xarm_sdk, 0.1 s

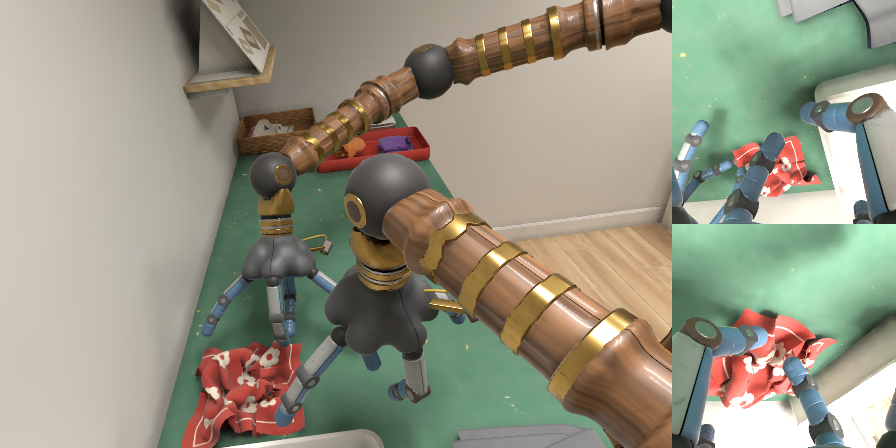R 830 -49 68, 6 46 -89, 10 88 47, 29, tips 0 -37 179, 141 0 160, 0 12 179, -140 0 160. L 683 125 159, 6 -13 -99, -45 88 -14, 29, tips 0 37 179, 139 0 161, 0 -12 179, -140 0 160. Base. Camera 718 533 644, 0 -85 -52, -99 7 -10
right.set_servo_cartesian([830.3, -48.6, 67.8, 152.3, 0.2, 173.5])
right.set_gripper_position(128)
right.move_thumb(0.0, -37.1, 178.9)
right.move_index(140.6, 0.3, 160.3)
right.move_middle(-0.1, 11.9, 178.9)
right.move_ring(-140.2, 0.2, 160.5)
left.set_servo_cartesian([682.9, 125.5, 158.9, -171.8, -0.2, -152.7])
left.set_gripper_position(127)
left.move_thumb(0.0, 36.7, 178.6)
left.move_index(139.5, 0.2, 160.8)
left.move_middle(0.3, -12.2, 178.8)
left.move_ring(-140.4, -0.1, 160.4)
base.move(0.0, 0.0, 0.0)

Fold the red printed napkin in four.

right.set_servo_cartesian([832.8, -47.5, 54.8, 152.3, 0.2, 173.4])
right.move_thumb(0.0, -36.7, 178.6)
right.move_index(140.5, 0.3, 160.4)
right.move_middle(-0.1, 11.8, 178.9)
right.move_ring(-139.5, 0.2, 160.4)
left.set_servo_cartesian([683.4, 125.6, 158.5, -171.8, -0.2, -152.7])
left.move_thumb(0.0, 36.8, 178.6)
left.move_index(140.0, 0.2, 160.3)
left.move_middle(0.3, -12.2, 178.4)
left.move_ring(-139.9, -0.1, 160.0)
base.move(0.0, 0.1, 0.0)
